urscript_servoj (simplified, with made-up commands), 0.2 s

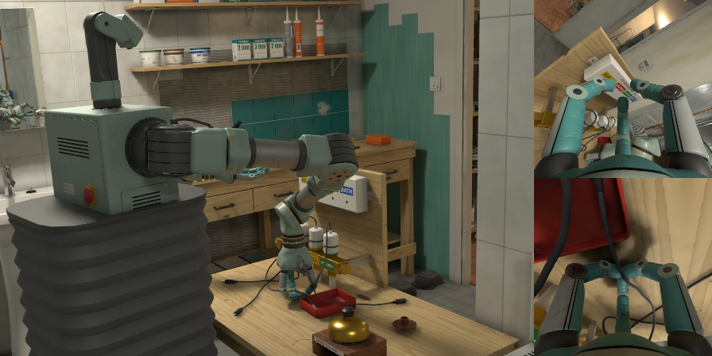R joints 84 24 -127 99 -121 62 124, 446 -135 4, 0 0 -100, -51 86 0, 0, tips 0 -8 134, 7 4 134, -7 4 134. L joints 71 53 -98 124 -23 -48 -59, 568 106 322, 83 -56 0, 0 0 100, 25, tips 0 21 147, 18 -11 146, -18 -10 147. Torso joints 448. Base. Camera -637 -1254 662, 65 73 -20, 74 -67 -6
right: servoj([1.4582, 0.4220, -2.2089, 1.7194, -2.1140, 1.0753, 2.1614])
right: rq_move(255)
right: set_thumb([0.000, -0.008, 0.134])
right: set_index([0.007, 0.004, 0.134])
right: set_middle([-0.007, 0.004, 0.134])
left: servoj([1.2467, 0.9263, -1.7039, 2.1725, -0.4098, -0.8462, -1.0366])
left: rq_move(209)
left: set_thumb([0.000, 0.021, 0.147])
left: set_index([0.018, -0.011, 0.146])
left: set_middle([-0.018, -0.010, 0.147])
set_torso([0.448])
set_base([0.000, 0.000, 0.0000])

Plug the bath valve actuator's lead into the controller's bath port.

right: servoj([1.5056, 0.4373, -2.2001, 1.7699, -2.0988, 1.1064, 2.1605])
right: set_thumb([0.000, -0.005, 0.130])
right: set_index([0.002, 0.001, 0.130])
right: set_middle([-0.001, 0.001, 0.130])
left: set_thumb([0.000, 0.020, 0.147])
left: set_index([0.017, -0.010, 0.146])
left: set_middle([-0.017, -0.010, 0.147])
set_base([0.000, 0.000, 0.0002])
